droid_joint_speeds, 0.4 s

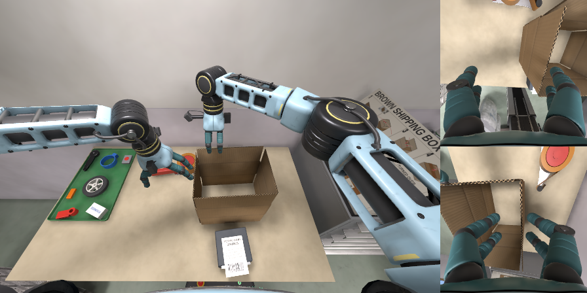R joints 91 0 -93 55 99 -94 54, 510 22 317, -16 -1 -99, 99 0 -16, 42, tips 19 -29 131, 19 29 131, -19 29 131, -19 -29 131. L joints 111 55 -114 126 -83 72 -15, 386 161 317, 2 -10 -99, 13 -99 11, 112, tips 19 66 131, 19 -66 131, -19 -66 131, -19 67 131. Torso joints 877. Base. Head 0 50. Camera 131 4 754, 65 0 -76, 0 -100 0

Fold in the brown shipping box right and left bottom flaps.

[-0.02, 1.36, 0.06, 1.52, -0.07, 0.35, 0.13, 0.62, 0.000, 0.000, 0.000, 0.000, 0.000, 0.000, 0.000, 0.000, 0.000, 0.000, 0.000, 0.000, -0.02, -0.35, 0.05, -0.14, -0.04, -0.01, 0.11, 0.00, 0.000, 0.000, 0.000, 0.000, 0.000, 0.000, 0.000, 0.000, 0.000, 0.000, 0.000, 0.000, -0.001, 0.000, 0.000, 0.000, 0.00, 0.00]
